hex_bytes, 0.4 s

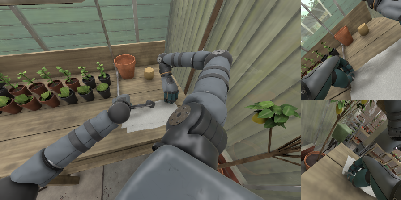R 121 440 369, 5 98 -17, 28 -17 -94, 0, tips 16 45 122, 21 58 125, 4 57 124, -12 54 122, -28 56 109. L -111 424 293, -4 99 16, 26 17 -95, 0, tips 17 -46 121, 21 -59 125, 4 -57 123, -12 -55 122, -28 -57 109. Camera 466, 0 77 64, 100 0 0

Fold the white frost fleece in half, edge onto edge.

800800800800800800FFF80080080080080080080080080080080080080080080080774881786780A842FFF800800800800800800800800800800800800800800800
